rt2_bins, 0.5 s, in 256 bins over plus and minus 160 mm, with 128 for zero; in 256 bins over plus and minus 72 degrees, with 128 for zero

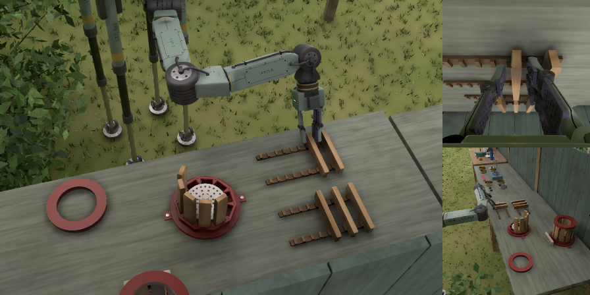R 823 141 844, 51 -18 -84, 34 94 0, 30. Base. Camera 1361 -658 2058, -44 37 -82, 59 81 5

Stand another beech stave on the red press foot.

0 128 128 123 128 128 128 255 128 128 128
